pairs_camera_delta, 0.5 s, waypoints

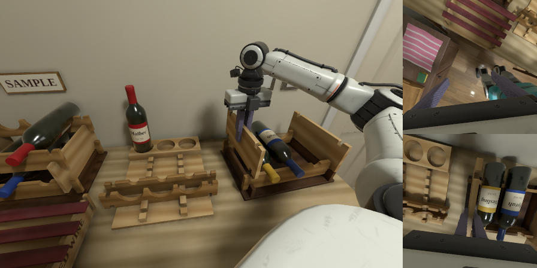R 137 11 586, 0 83 56, 97 -13 19, 12. L -390 186 -6, 0 83 56, 73 -38 56, 128. Base. Head -43 34. Camera 509, 0 -83 -56

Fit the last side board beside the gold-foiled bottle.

R: position x=+1 y=+7 z=+5 rotation rx=+0.0 ry=-0.1 rz=-0.1 grip=-12 | L: position x=+0 y=+0 z=+0 | base forward=+0 left=+0 turn_left=+0.0
